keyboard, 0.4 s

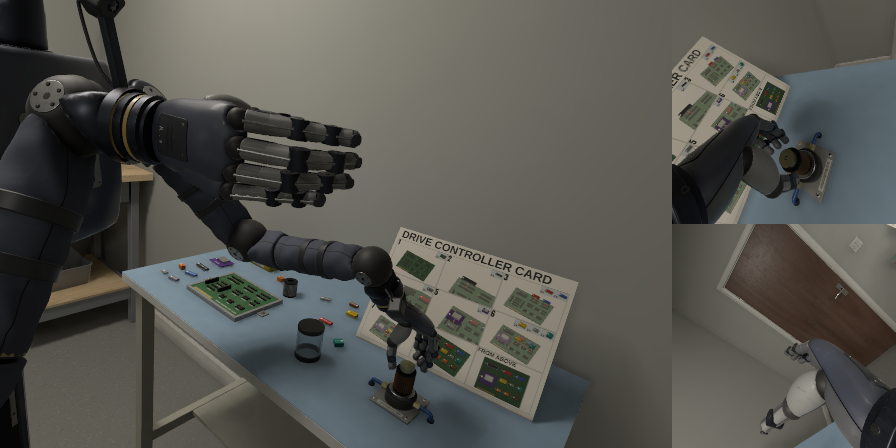R -12 35 378, 91 -2 42, 42 2 -91, 96, tips 15 -12 123, 21 106 124, 4 106 125, -13 107 122, -28 104 102. L 211 476 699, 0 100 1, -98 0 -18, 47, tips 14 -16 124, 22 -78 126, 4 -77 125, -12 -73 122, -29 -78 109. Camera 567, 4 29 96, 99 -14 0

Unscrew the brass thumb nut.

L> d23 s11 e5 z4 index -1 0 0 ring 0 -4 0 little 0 -2 0
